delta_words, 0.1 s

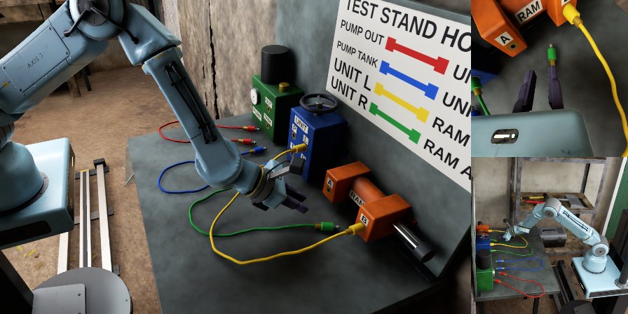R 124 483 467, 83 55 -4, -4 0 -100, 22. Base. Camera 551, -1 60 80, 100 2 0

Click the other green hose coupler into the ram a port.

R right 3 down 10 near 12 cw 2 tipright 1 B500500500
